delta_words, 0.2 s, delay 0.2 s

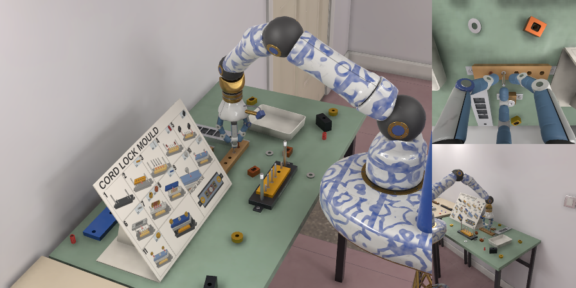R -5 1146 1650, -1 100 0, -84 -1 -54, 22, tips 0 -19 146, 16 9 146, -16 9 147. Base. Camera 1209, -3 57 82, 100 5 0

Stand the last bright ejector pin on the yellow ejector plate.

R left 1 away 1 close 10t500505500i496498500m505497500 B500500500
